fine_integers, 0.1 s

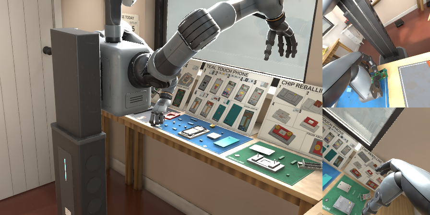R 466 -421 437, 1 0 -100, 100 0 1, 96, tips 17 -13 122, 29 106 123, 6 107 125, -18 107 121. L 408 150 0, 1 1 -100, 90 44 1, 9, tips 17 -28 107, 26 -64 109, 6 -44 75, -13 -40 67. Base. Camera -720 -1128 667, 63 70 -32, 75 -66 3
46642,-42133,43691,22159,22221,87,9600,1686,-1272,12193,2906,10596,12349,560,10700,12461,-1797,10679,12108,40764,15006,-17,16570,26650,127,938,1746,-2810,10715,2554,-6425,10875,560,-4372,7508,-1309,-4011,6695,0,0,0

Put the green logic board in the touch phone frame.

46644,-42133,43697,22159,22220,87,9600,1682,-1267,12195,2905,10593,12351,560,10697,12462,-1797,10676,12109,40696,15060,80,16565,26647,128,642,1746,-3111,10715,2554,-6126,10878,560,-4371,7457,-1312,-3941,6662,1,1,-1
